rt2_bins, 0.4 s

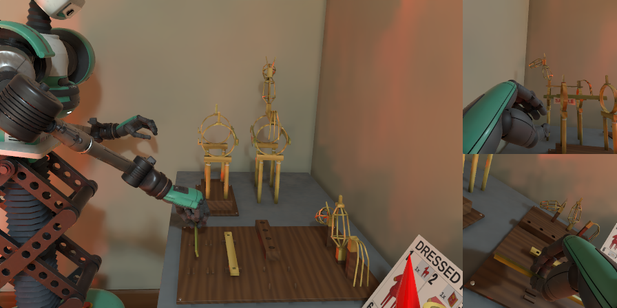R 487 -208 57, 24 16 -96, 97 0 24, 2, tips 15 35 124, 24 52 125, 7 52 124, -10 41 58, -20 38 54. L 314 271 196, 79 -50 -35, -57 -38 -73, 13, tips 15 -33 124, 21 -61 125, 4 -61 125, -12 -62 122, -28 -63 109. Base. Camera 479 -1209 524, 9 96 -26, 100 -9 4

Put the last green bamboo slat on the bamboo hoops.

0 97 172 158 127 136 128 255 128 128 128 128 128 128 128 128 128 128 128 128 128 128 128 128 128 128 128 128 128 219 128 128 128 128 128 128 128 128 128 128 128 128 128 128 128 128 128 128
